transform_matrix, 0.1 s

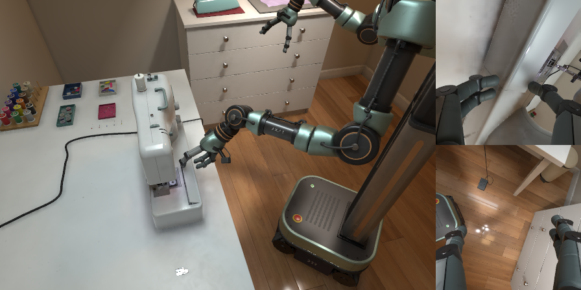R 532 -247 944, 33 28 -90, 91 -34 23, 126, tips 0 -75 146, 12 74 147, -12 74 147. L 491 487 826, 48 44 -76, 25 76 60, 45, tips 0 39 141, 12 -21 135, -12 -26 136. Camera 99 972 1540, 36 -60 -71, -86 -52 0
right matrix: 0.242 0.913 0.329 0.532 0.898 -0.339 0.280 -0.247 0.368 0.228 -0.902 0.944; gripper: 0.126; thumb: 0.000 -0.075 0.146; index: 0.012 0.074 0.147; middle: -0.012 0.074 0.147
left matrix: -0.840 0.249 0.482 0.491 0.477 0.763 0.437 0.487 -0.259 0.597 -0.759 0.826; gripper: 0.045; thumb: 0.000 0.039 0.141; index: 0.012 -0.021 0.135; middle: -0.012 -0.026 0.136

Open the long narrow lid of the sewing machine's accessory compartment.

right matrix: 0.241 0.913 0.330 0.532 0.898 -0.339 0.281 -0.248 0.369 0.229 -0.901 0.944
left matrix: -0.845 0.241 0.478 0.483 0.468 0.766 0.441 0.478 -0.260 0.596 -0.760 0.830; gripper: 0.034; thumb: 0.000 0.037 0.141; index: 0.012 -0.022 0.135; middle: -0.012 -0.027 0.134
